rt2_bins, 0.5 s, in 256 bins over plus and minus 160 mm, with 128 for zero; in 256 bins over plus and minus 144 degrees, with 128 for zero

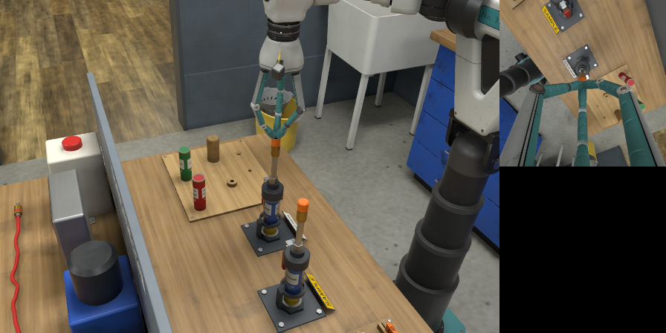R 470 -112 293, 1 1 -100, 49 -87 0, 0, tips 0 -6 200, 5 2 200, -5 2 200. Base. Camera 842 607 804, -32 -73 -60, -92 38 2

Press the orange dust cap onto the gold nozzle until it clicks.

0 128 128 119 128 128 128 237 128 135 124 119 123 123 136 123 123 128 128 128
